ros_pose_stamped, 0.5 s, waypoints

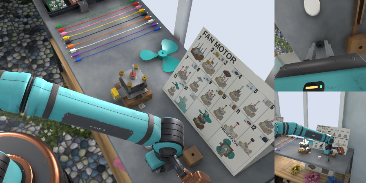R 702 -200 16, 0 0 -100, 96 27 0, 28. Camera 542 -517 926, 13 57 -81, 97 -23 0
pose: {position: {x: 0.7018, y: -0.1999, z: 0.0161}, orientation: {x: 0.602, y: 0.798, z: 0.000, w: 0.000}}
gripper: {position: 0.0278}

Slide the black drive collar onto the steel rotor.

pose: {position: {x: 0.7016, y: -0.1966, z: 0.0285}, orientation: {x: 0.602, y: 0.798, z: -0.001, w: 0.000}}
gripper: {position: 0.0000}
